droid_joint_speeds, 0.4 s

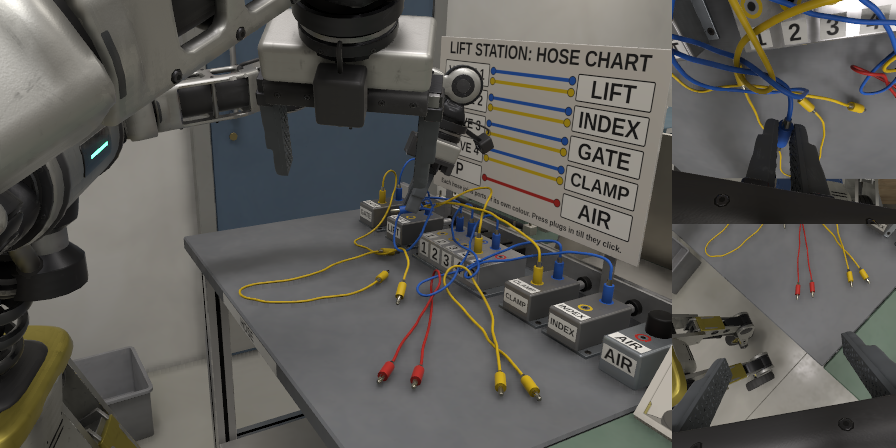R joints 134 68 -100 111 133 -85 -24, 358 -206 317, 10 51 -85, 96 -28 -5, 100. L joints 97 26 -101 42 104 -109 -166, 537 280 126, -34 3 -94, -5 -100 -2, 12. Torso joints 387. Base. Camera 287 -673 431, 12 94 -33, 99 -12 0

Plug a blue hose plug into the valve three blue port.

[0.00, 0.00, 0.00, 0.00, 0.00, 0.00, -0.01, 0.09, 0.23, 0.64, 0.03, 1.43, -0.84, 1.17, 1.03, 1.00, 0.001, 0.000, 0.000, 0.000]
